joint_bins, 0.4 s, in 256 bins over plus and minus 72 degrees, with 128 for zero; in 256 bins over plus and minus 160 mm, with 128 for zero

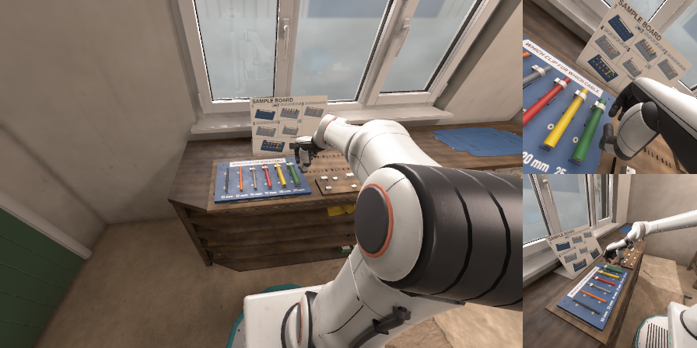R joints 17 -2 114 11 36 -39, 607 -100 74, 4 0 -100, 100 -1 4, 7, tips 24 46 155, 25 87 157, 9 62 105, -14 57 94, -30 55 84. Torso joints 284. Base. Head -7 42. Camera 24 146 578, 74 -9 -67, -12 -99 0

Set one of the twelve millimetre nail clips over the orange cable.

149 135 120 142 141 94 12 128 128 128 128 128 128 128 128 128 128 128 128 128 128 128 128 128 128 128 128 128
